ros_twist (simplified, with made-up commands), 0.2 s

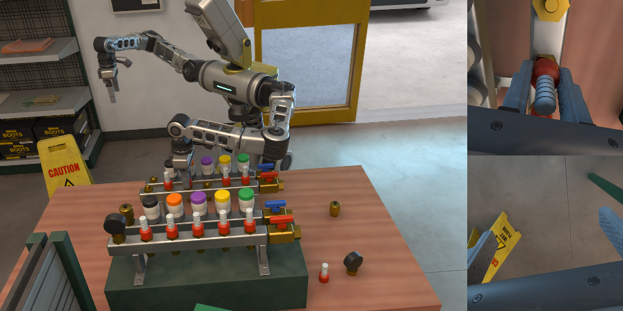R 321 -440 1099, 0 0 -100, 65 76 0, 110. L 452 137 985, 0 0 -100, 80 60 0, 27. Base. Camera 1109 989 1759, -61 -58 -54, -67 74 -5

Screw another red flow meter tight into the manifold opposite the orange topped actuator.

right_twist: {linear: {x: 0.000, y: 0.000, z: 0.000}, angular: {x: 0.00, y: 0.00, z: 0.00}}
right_gripper: {position: 0.110}
left_twist: {linear: {x: -0.003, y: 0.004, z: 0.000}, angular: {x: 0.00, y: 0.00, z: 0.00}}
left_gripper: {position: 0.042}
cmd_vel: {linear: {x: 0.000, y: 0.000}, angular: {z: 0.00}}
